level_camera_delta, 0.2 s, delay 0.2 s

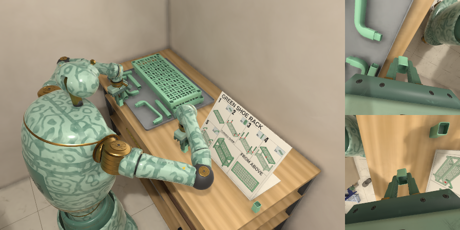R 53 959 818, -1 100 -1, 70 1 72, 24. L -312 969 1165, -1 100 -1, -69 -1 -73, 24. Base. Camera 1825, -1 68 73, 100 1 0

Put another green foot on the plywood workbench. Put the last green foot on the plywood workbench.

R500501499500500500476 L501500500500500500476 B476426462
